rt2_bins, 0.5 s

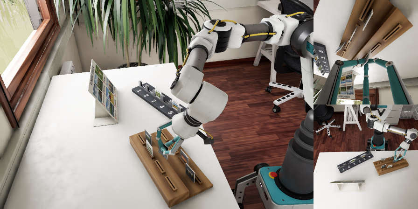R 641 174 117, 41 -35 -84, 83 53 18, 0, tips 0 -7 199, 4 3 199, -4 4 199. Camera 647 819 744, 1 -82 -57, -100 2 -5

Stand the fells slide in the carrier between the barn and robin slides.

0 126 96 130 181 116 77 244 128 128 128 128 128 128 128 128 128
